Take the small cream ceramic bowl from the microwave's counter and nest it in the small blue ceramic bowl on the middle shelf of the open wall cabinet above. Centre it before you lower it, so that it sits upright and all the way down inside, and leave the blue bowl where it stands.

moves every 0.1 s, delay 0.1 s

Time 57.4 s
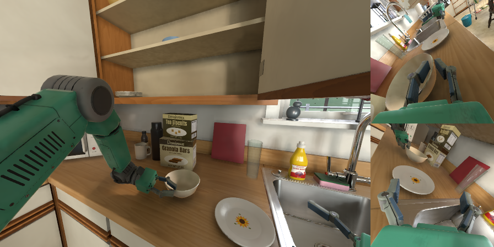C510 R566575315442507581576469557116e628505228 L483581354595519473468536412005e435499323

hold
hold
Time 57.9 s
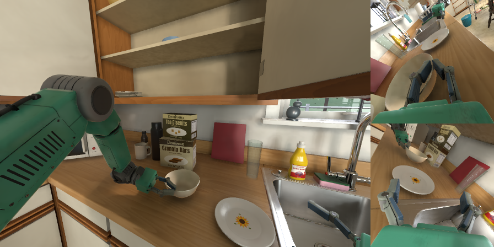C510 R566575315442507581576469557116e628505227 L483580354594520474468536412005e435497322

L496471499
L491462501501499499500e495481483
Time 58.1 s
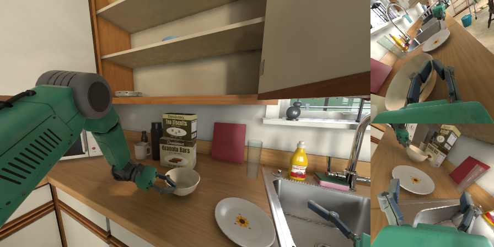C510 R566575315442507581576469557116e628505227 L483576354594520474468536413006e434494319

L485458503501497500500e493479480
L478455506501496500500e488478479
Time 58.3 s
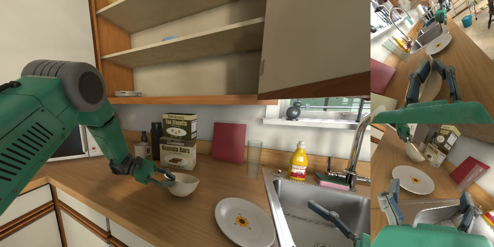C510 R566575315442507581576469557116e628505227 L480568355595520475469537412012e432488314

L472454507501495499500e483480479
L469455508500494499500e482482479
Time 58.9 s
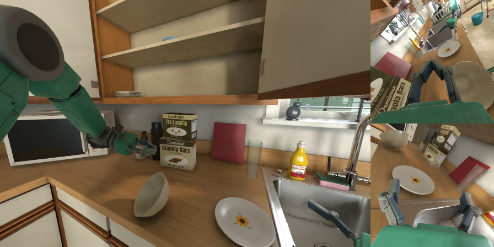C510 R566575316442507581576469557116e628505228 L463541360597520487480537409000e423477301

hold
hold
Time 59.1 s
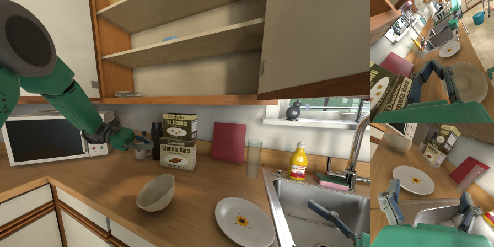C510 R566575316442507581576469557116e628505228 L463540361597520487480537409000e423477301

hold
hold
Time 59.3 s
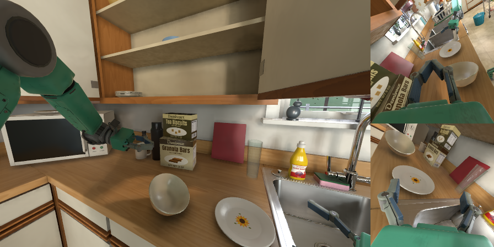C510 R566575316442507581576469557116e628505228 L463540360597519487480537409000e423477301

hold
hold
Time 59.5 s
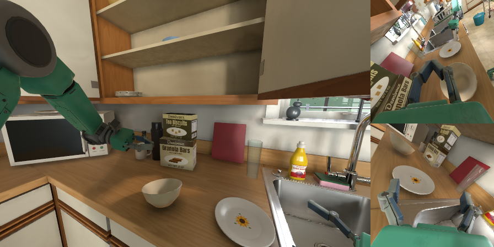C510 R566575316442507581576469557116e628505228 L463540360597519487480537409000e423477301

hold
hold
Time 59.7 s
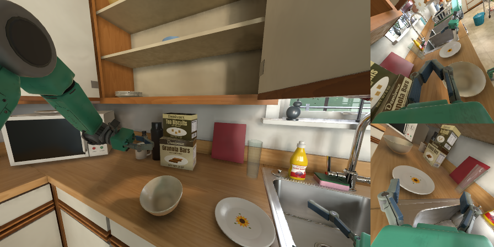C510 R566575316442507581576469557116e628505228 L463540360597519487480537409000e423477301

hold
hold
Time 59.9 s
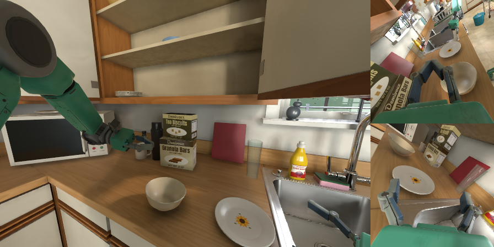C510 R566575316442507581576469557116e628505228 L463540360597519487480537409000e423477301

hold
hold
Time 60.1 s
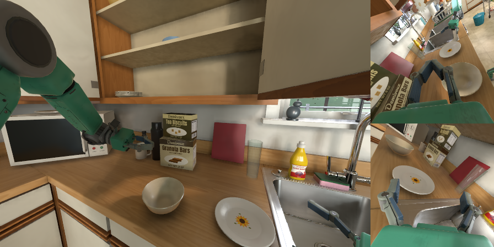C510 R566575316442507581576469557116e628505228 L463540360597519487480537409000e423477301

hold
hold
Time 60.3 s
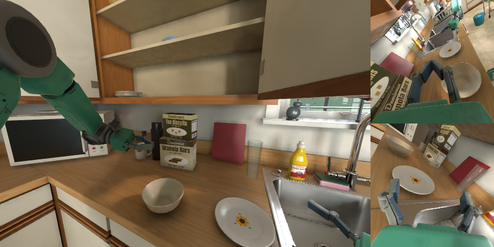C510 R566575316442507581576469557116e628505228 L463540360597519487480537409000e423477301

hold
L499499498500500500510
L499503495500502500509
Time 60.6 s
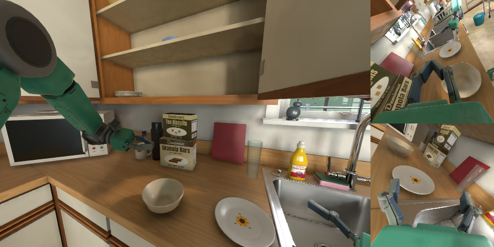C510 R566575316442507581576469557116e628505228 L463540360597519487480537409000e423477301

L498509490500504500524
L497519483500508500500
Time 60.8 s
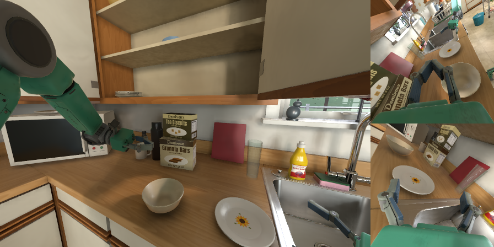C510 R566575316442507581576469557116e628505228 L462542359597519485479537410000e422478302

L495527475500511500528
L493535469500514500500e499515520
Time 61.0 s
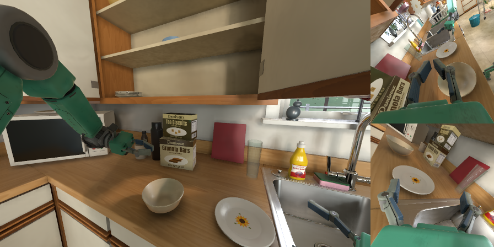C510 R566575316442507581576469557116e628505228 L462547355596519479473537411014e421480305

L492540466500516500500e501518523
L493538468500516500500e502519522
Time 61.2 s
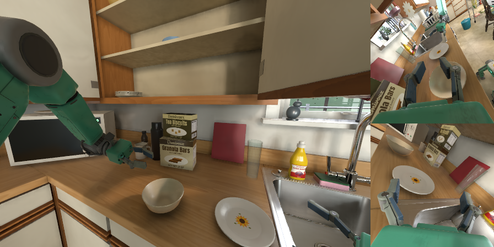C510 R566575316442507581576469557116e628505228 L460555349593519469464537414035e421483309

L494533471500514500500e494517518
L495523479500510501500e488513512
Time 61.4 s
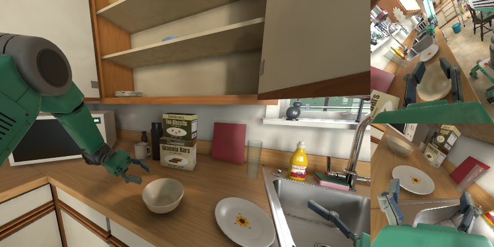C510 R566575316442507581576469557116e628505228 L459563342589519459455537419035e420487313

L496513486500506501500e489508508
L498505493e495505505
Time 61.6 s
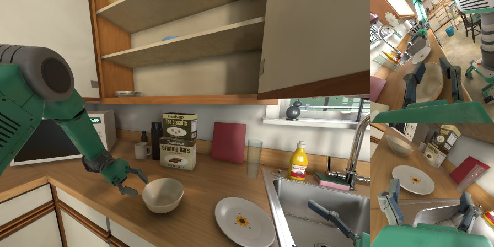C510 R566575316442507581576469557116e628505228 L458567338586519453450537422035e417488314

L500501497
L500499499500501500500
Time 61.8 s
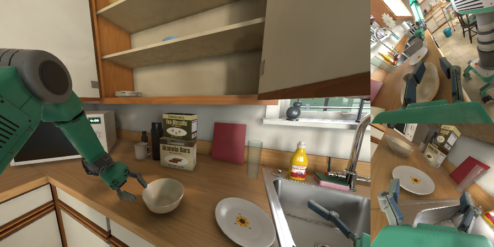C510 R566575316442507581576469557116e628505228 L458569338586519452449537422035e417489315

hold
hold
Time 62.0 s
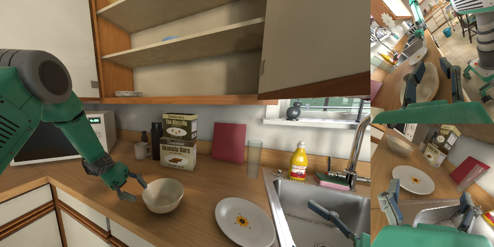C510 R566575316442507581576469557116e628505228 L457569338585519452448537423035e416489315

L503503499
L506509500501500501500
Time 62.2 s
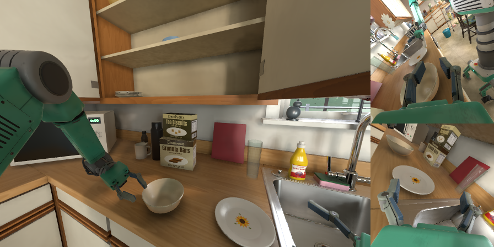C510 R566575316442507581576469557116e628505228 L458569338585519451448537423035e417489315

L510517501
L512522502
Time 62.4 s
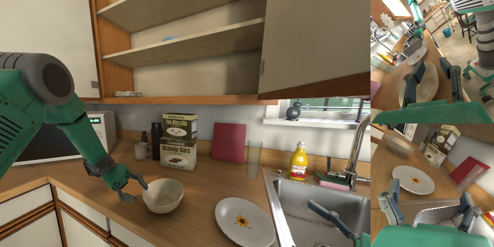C510 R566575316442507581576469557116e628505228 L459572338585520451448537423035e418491317

L510521502
L507516502500499500465
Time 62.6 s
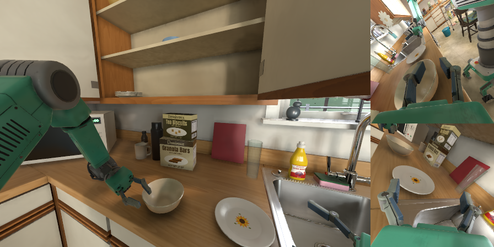C510 R566575316442507581576469557116e628505228 L462577338585520451448537423035e419495320

L504510501
L502505500
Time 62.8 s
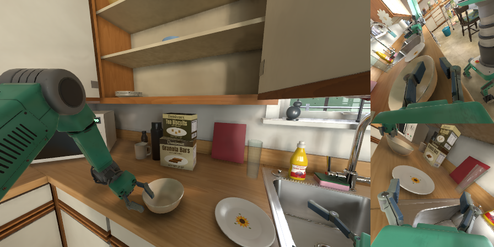C510 R566575316442507581576469557116e628505228 L463580339585519452448537423035e419497322

hold
L500499499
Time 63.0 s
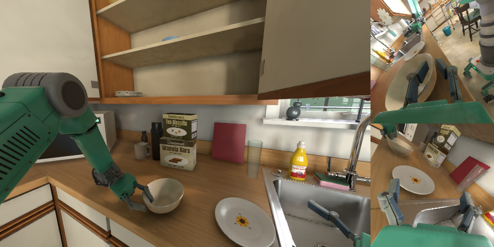C510 R566575316442507581576469557116e628505228 L463582339586519452448536423005e419497322

hold
L500498499501500500500
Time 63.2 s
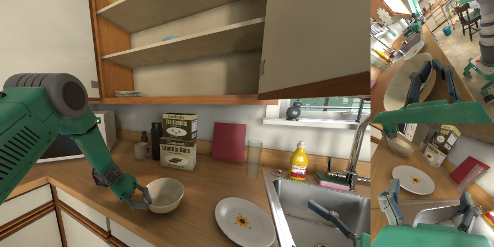C510 R566575316442507581576469557116e628505228 L463582339585520452448536423005e419497322

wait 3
L500495499
L500491499e504497498
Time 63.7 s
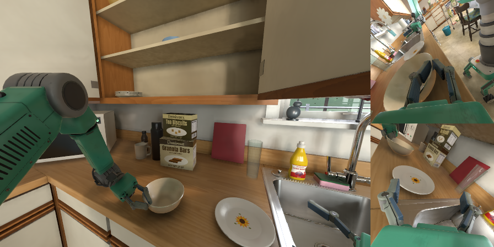C510 R566575315442507581576469557116e628505228 L463582339585520452448536423005e419497322

L500485499
L500480499
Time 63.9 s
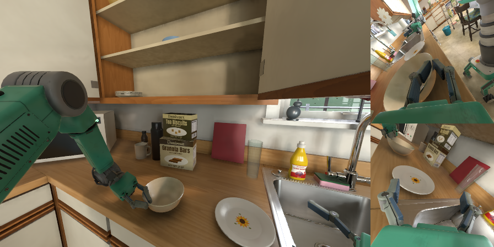C510 R566575315442507581576469557116e628505227 L463580339585520452448536423005e420495321

L500477499
L500478499501501499500
